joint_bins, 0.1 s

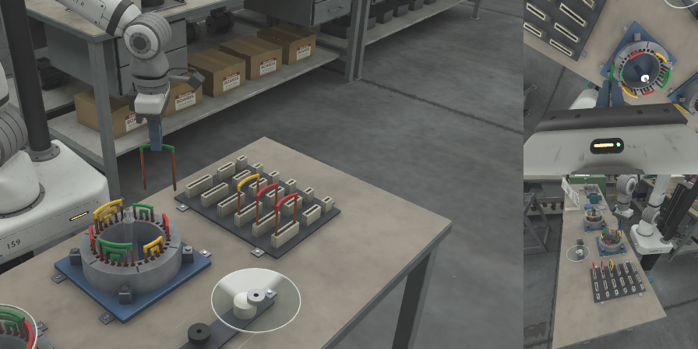R joints -35 -1 119 1 62 -11, 364 216 1091, -1 1 -100, 71 -71 -2, 4. Torso joints 485. Camera 1246 -345 1675, -60 59 -54, 68 73 3

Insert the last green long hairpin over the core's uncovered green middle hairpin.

134 125 131 129 129 133 0 128
